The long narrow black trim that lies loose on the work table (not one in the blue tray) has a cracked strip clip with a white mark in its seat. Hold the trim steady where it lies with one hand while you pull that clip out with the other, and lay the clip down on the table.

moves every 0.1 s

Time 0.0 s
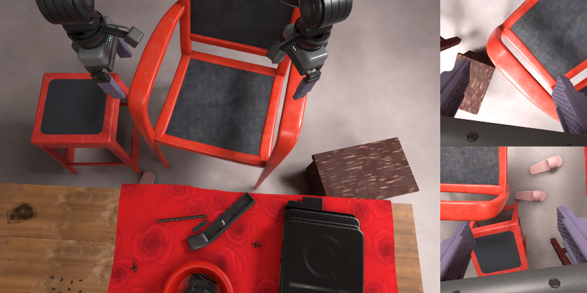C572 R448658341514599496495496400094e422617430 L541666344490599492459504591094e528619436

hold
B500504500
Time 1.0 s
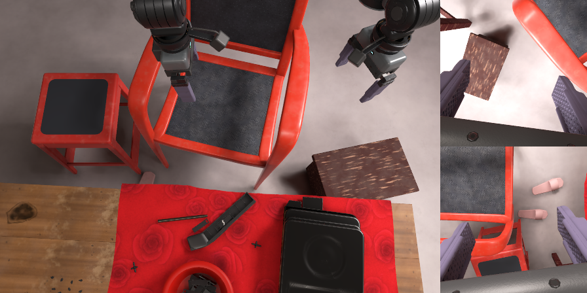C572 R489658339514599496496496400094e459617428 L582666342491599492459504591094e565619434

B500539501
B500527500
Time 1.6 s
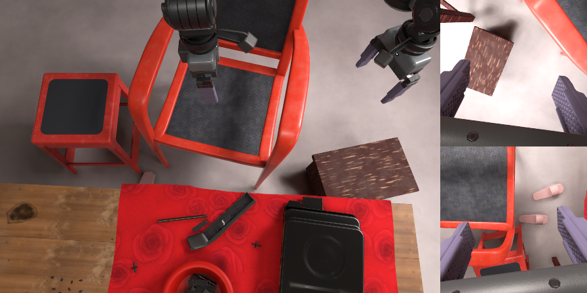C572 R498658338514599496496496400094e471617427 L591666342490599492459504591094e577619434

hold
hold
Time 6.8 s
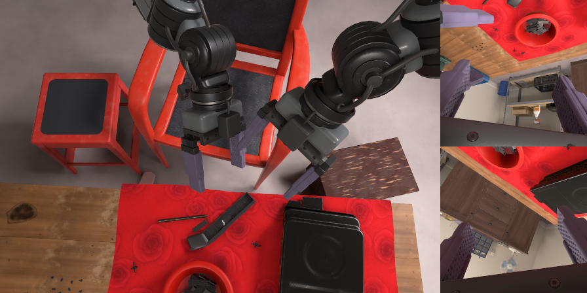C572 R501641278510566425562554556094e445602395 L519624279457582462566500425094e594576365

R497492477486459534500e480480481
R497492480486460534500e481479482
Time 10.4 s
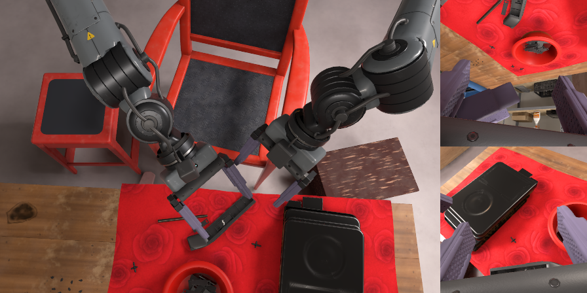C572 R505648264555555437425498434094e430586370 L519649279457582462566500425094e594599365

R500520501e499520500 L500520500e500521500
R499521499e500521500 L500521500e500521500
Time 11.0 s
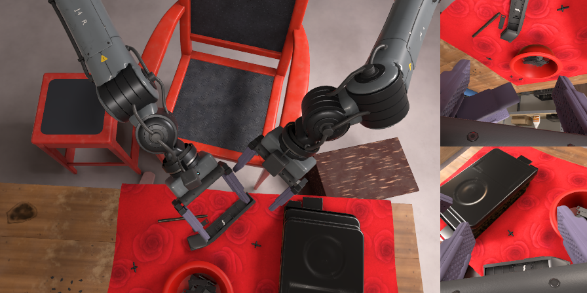C572 R505662264555555437425498434094e430600370 L519663279457582462566500425094e594613365

R500521500e499521500 L500521500e500521500
R500520500e499521500 L500521500e500521500
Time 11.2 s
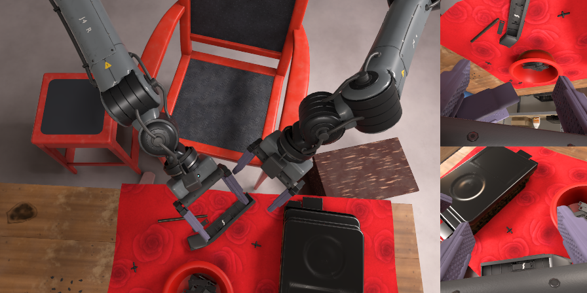C572 R505667264555554437425498434094e430605370 L519668279457582462566500425094e594618365

R500521500e500521500 L500521500e499521500
R500522500e500521500 L500521500e499521501
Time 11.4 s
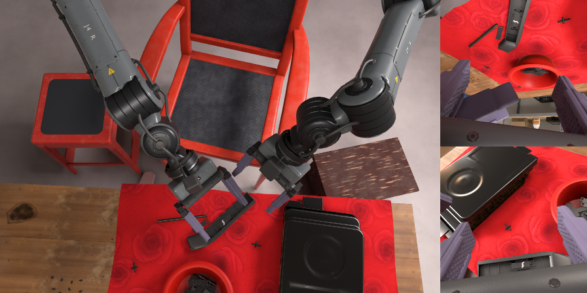C572 R505672264555555437425498434094e430610370 L519673279457582462566500425094e594623365

R500521500e500521500 L500521500e500521500
R500521500e499521500 L500521500e500521500
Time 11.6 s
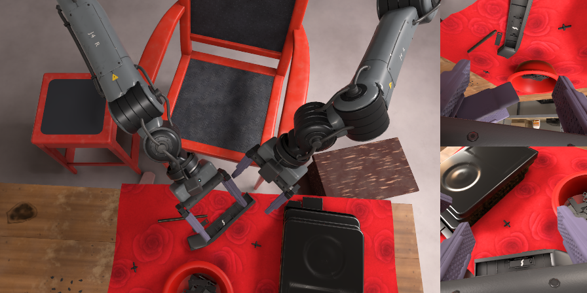C572 R505677264555555437425498434094e430615370 L519677279457582462566500425094e594627365

R500521500e500521500 L500522500e500521500
R500520500e500520500 L500520500e500520500
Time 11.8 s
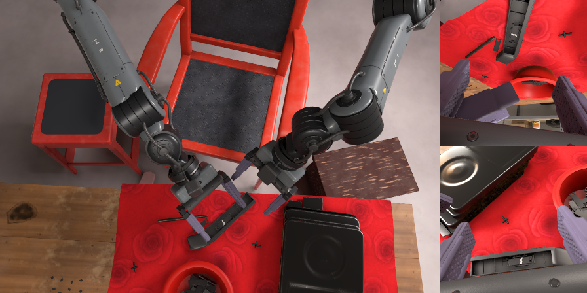C572 R505681264555555437425498434094e430619370 L519682279457582462566500425094e594632365

R500520500e500520500 L500520500e500520500
R500520500e499520500 L500519500e500520500
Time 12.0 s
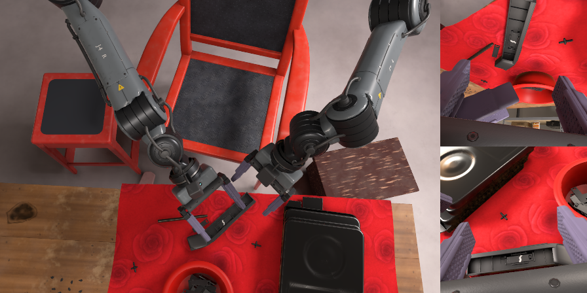C572 R505686264555555437425498434094e430624370 L519687279457582462566500425094e594637365

R500520500e499521500 L500520500e500520500
R500521500e500521500 L500521500e500521500
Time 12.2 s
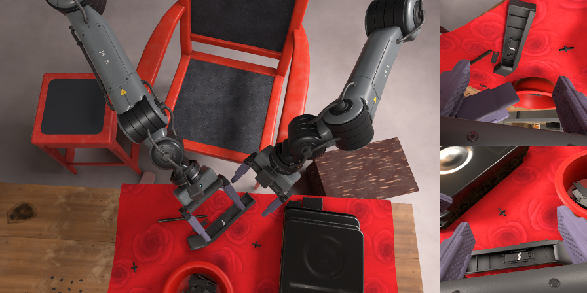C572 R505690264555554437425498434094e430628370 L519691279457582462566500425094e594641365

R500520500e500521500 L500520500e500521500
R500517500e499519500 L500518500e500520499
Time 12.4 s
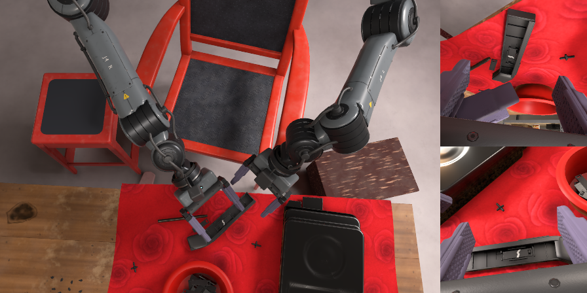C572 R505695264555555437425498434094e430633370 L519696279457582462566500425094e594646365

R500514500e497517500 L500514500e500517499
R500510500e498512500 L500509500e500512499
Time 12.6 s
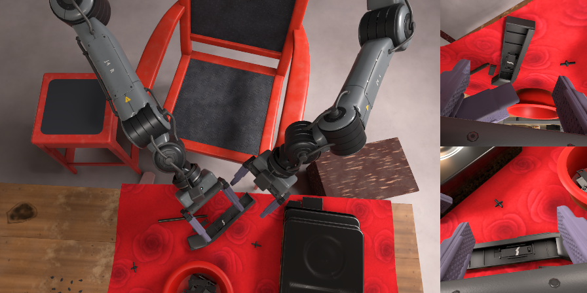C572 R505698264555555437425498434094e430637370 L519698279457582462566500425094e594650365

R500505500 L500505500e500506500
hold
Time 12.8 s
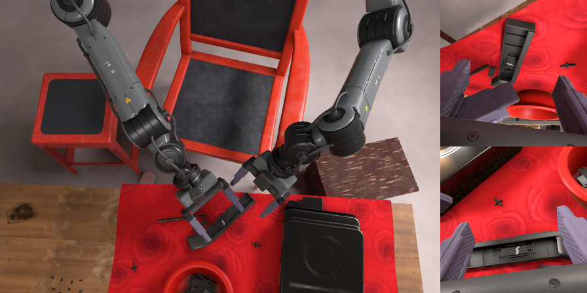C572 R505698264555555437425498434094e429638370 L519699279457582462566500425094e594651365

hold
hold
R501503501500500500461 L499506499500500499462
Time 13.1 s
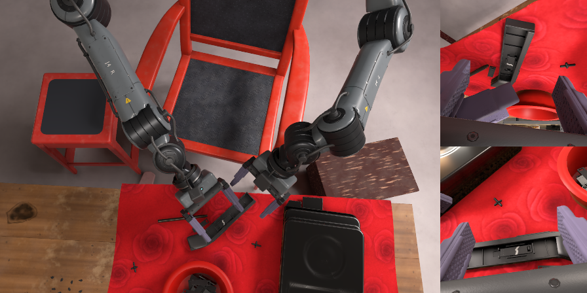C572 R505698264555555437425498434094e430638370 L519699279457582462566500425094e594651365

R501505501 L498512498
R501508500 L497518497
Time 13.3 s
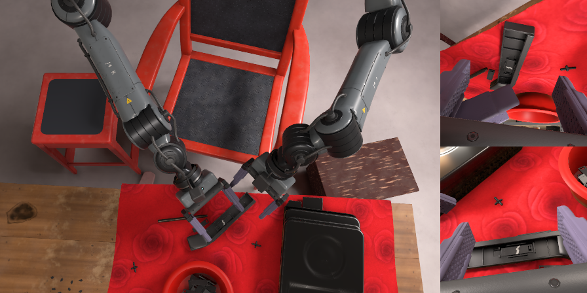C572 R505699264555555437425498434094e430639370 L519701279458582462566500425094e593652365

R501509501 L496523497
R501510501 L497522497
